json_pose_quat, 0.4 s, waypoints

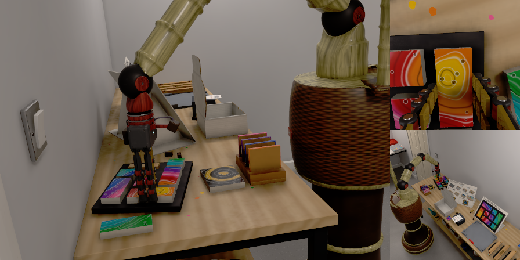R 635 388 886, -1 0 -100, 6 100 0, 49. Base. Camera 451 1271 1307, 6 -95 -29, -100 -4 -8
{"arm": {"position": [0.635, 0.388, 0.886], "rotation": [0.004, -0.032, -0.999, 0.000], "gripper": 0.049}, "base": [0.000, 0.000, 0.000]}

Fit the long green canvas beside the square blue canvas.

{"arm": {"position": [0.635, 0.388, 0.887], "gripper": 0.064}}
